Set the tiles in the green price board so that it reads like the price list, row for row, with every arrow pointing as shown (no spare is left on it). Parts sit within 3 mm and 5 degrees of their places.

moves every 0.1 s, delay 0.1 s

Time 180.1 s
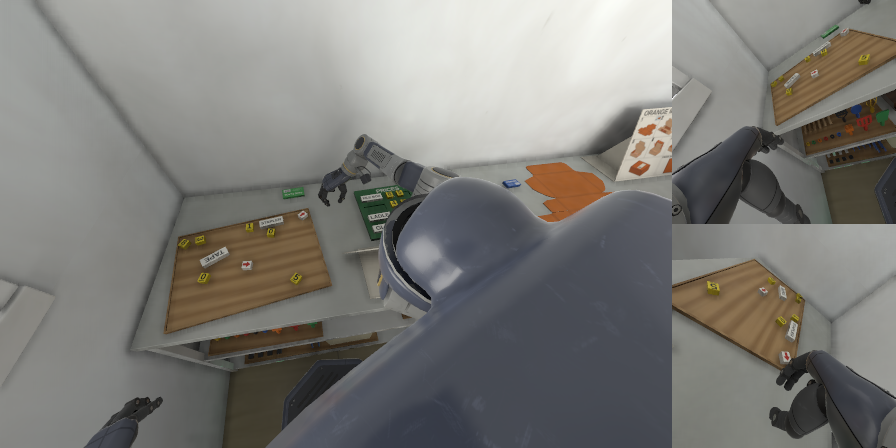C553 R500657399500600500402500482031t515524624i524569625m507570625r490540566l478539560e558589340 L421640235500600500546500411096t515512623i521394624m504394625r487393622l472396602e493625188 E453552

hold
hold
hold
hold
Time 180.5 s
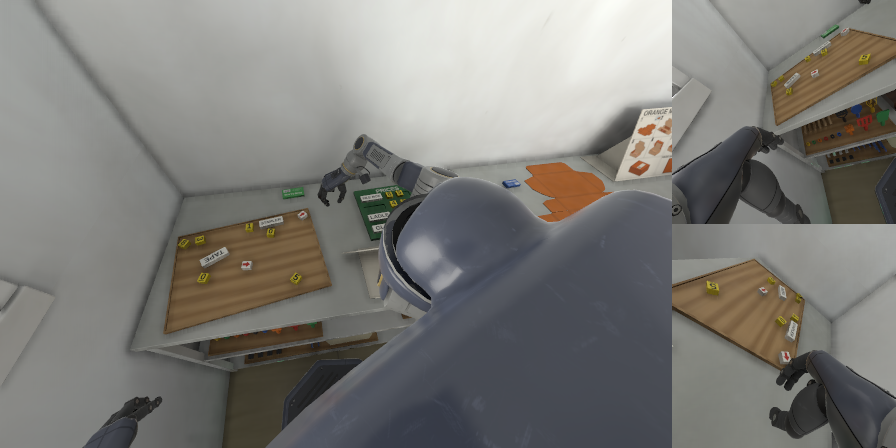C553 R500657399500600500402500482031t515524624i524569625m507570625r490540566l478539560e558589341 L421640235500600500546500411096t515512623i521394624m504394625r487393622l472396602e493625188 E453552

hold
hold
R485496491500504500500t500492500i500508500m500508500
R469494483500509500500
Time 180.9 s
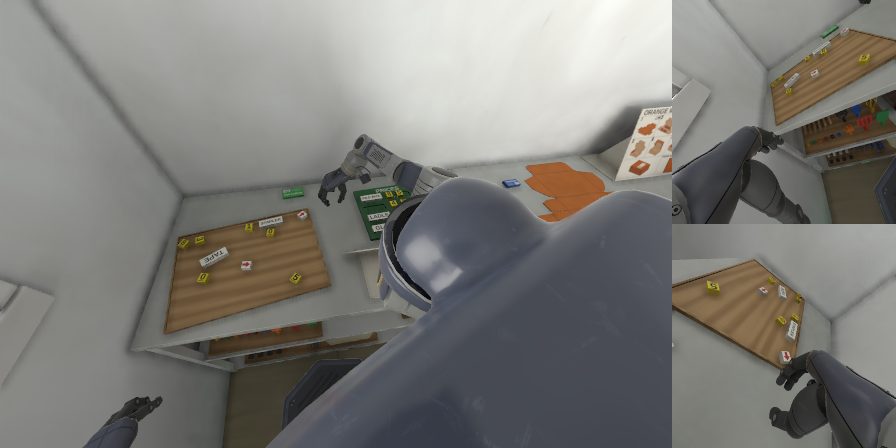C553 R499657399500600500401500483031t515524624i524569625m507570625r490540566l478539560e558589340 L420640235500600500546500411096t515512623i521394624m504394625r487393622l472396602e492625188 E453552

R458495477500513500500i500507500e508502495
R452496474500515500500e503500498
R448498472500516500500e497499502
R447500472500517500500e491496506
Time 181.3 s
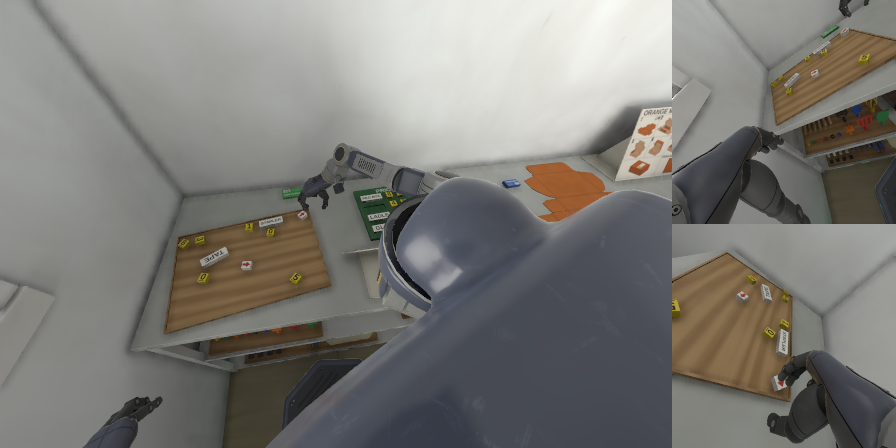C553 R480656389501600500400501503047t515516624i524578625m507578625r490540566l478539560e560590339 L420640235500600500546500411096t515512623i521394624m504394625r487393622l472396602e493625188 E453552

R447500473500517500500e485493510
R448500473501516501500e478490513
R448501472500516501500
R448501471500517501500
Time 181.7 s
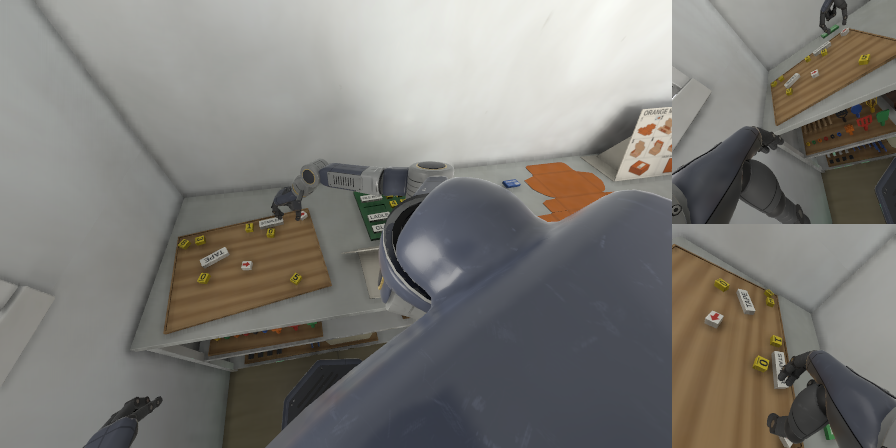C553 R457657378501600500404501527047t515516624i524578625m507578625r490540566l478539560e554587343 L421640235500600500546500411096t515512623i521394624m504394625r487393622l472396602e493625188 E453552

R447502472500517500500
R447503473500517500500
R448503473500517500500
R449504473501517501500e447513495
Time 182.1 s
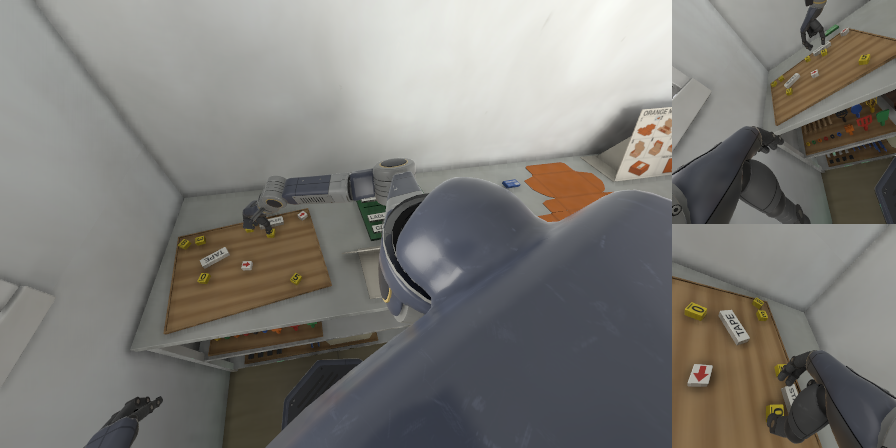C553 R434658366501600499413501549047t515516624i524578625m507578625r490540566l478539560e536588347 L421640235500600500546500411096t515512623i521394624m504394625r487393622l472396602e493625188 E453552

R449504473501517501500e443509491
R449505473500516500500e440506486
R450507474500516500500e439504480
R453509475501515501500
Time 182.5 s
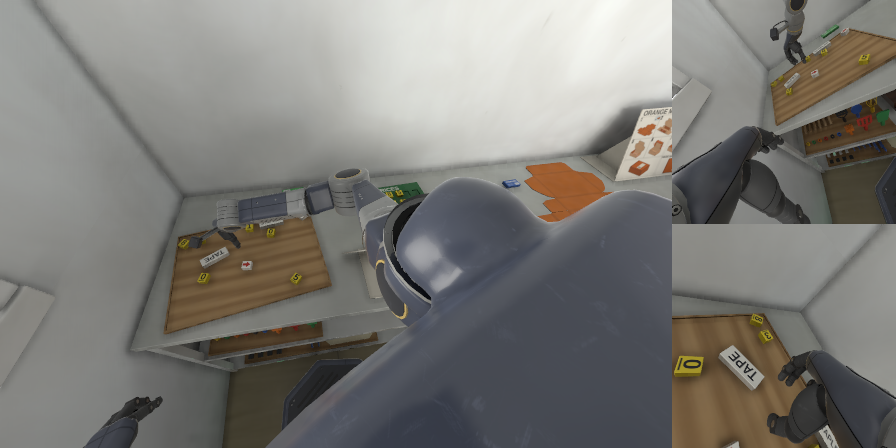C553 R412660355501600499427501569047t515516624i524578625m507578625r490540566l478539560e511592343 L421640235500600500546500411096t515512623i521394624m504394625r487393622l472396602e493625188 E453552

R463510480501511501500
R476510486500508500500
R489507493
R497504498
